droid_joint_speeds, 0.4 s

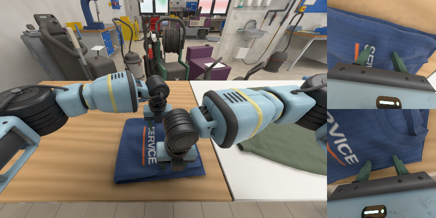R joints 128 20 -101 121 91 -79 97, 371 -35 28, -1 1 -100, 5 -100 -1, 60. L joints 122 13 -94 83 -89 86 -107, 538 23 33, 0 1 -100, 6 -100 -1, 60. Torso joints 349. Base. Head 0 42. Camera 217 0 436, 74 0 -67, 0 -100 0

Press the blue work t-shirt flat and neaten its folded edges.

[-0.03, 0.00, -0.02, -0.01, -0.04, 0.02, 0.00, 0.45, -0.04, -0.01, -0.02, -0.01, -0.03, -0.03, 0.00, 0.46, 0.000, 0.000, 0.000, 0.000, 0.00, 0.00]
